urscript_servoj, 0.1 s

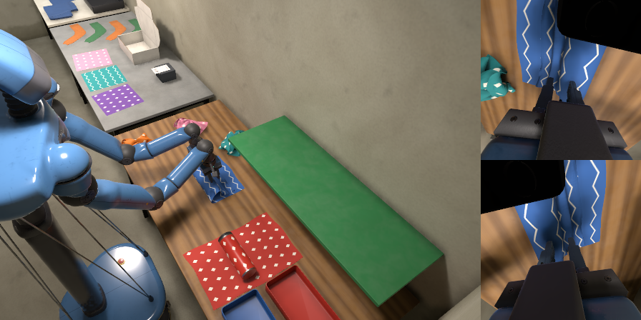R joints -18 34 73 -3 -98 -72, 633 -44 91, 16 0 -99, 99 -1 16, 29. L joints -14 32 76 -2 -99 -77, 634 88 91, 16 0 -99, -99 1 -16, 30. Torso joints 672. Base. Camera 139 -1033 1348, 38 58 -72, 85 -53 2
servoj([-0.3224, 0.5862, 1.2774, -0.0559, -1.7118, -1.2491]) # right
rq_move(175) # right
servoj([-0.2416, 0.5529, 1.3348, -0.0393, -1.7355, -1.3444]) # left
rq_move(174) # left
set_torso([0.672])
set_base([0.000, 0.000, 0.0000])

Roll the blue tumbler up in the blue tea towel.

servoj([-0.3307, 0.5458, 1.3410, -0.0576, -1.7366, -1.2428]) # right
servoj([-0.2479, 0.5140, 1.3947, -0.0406, -1.7574, -1.3397]) # left
set_base([0.000, 0.000, 0.0001])
